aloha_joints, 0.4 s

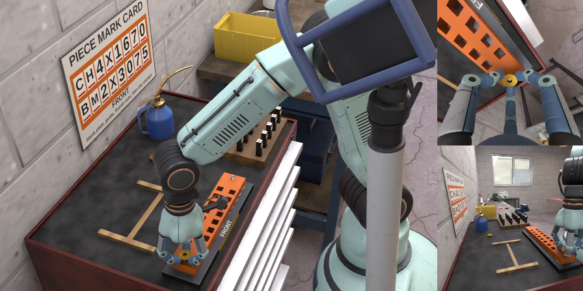R joints -38 6 117 -7 51 -68, 306 238 64, 0 0 -100, -34 94 0, 21, tips 0 -19 146, 15 10 145, -15 11 146. Torso joints 266. Base. Camera -55 838 933, 32 -70 -64, -92 -40 -2
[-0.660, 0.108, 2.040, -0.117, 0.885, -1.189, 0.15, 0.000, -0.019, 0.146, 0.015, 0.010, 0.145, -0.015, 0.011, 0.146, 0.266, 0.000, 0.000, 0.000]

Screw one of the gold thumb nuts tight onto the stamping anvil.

[-0.653, 0.100, 2.046, -0.104, 0.878, -0.238, 0.04, 0.000, -0.009, 0.142, 0.005, 0.003, 0.140, -0.005, 0.001, 0.140, 0.266, 0.000, 0.000, 0.000]
